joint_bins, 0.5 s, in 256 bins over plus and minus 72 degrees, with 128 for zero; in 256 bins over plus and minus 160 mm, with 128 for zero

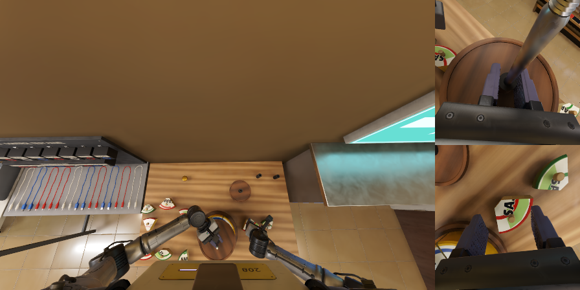R joints -23 36 -59 106 -22 -67 -77, 91 -203 980, 27 -15 -95, -48 -88 0, 64. L joints -7 25 -61 101 68 -72 84, 40 1 1067, -67 -55 -50, -64 77 0, 23. Torso joints 755. Base. Head 0 69. Camera 216 0 1878, 36 0 -93, 0 -100 0

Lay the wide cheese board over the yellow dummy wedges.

128 128 128 128 128 128 128 173 129 122 128 107 132 133 112 1 128 128 128 128 128 128
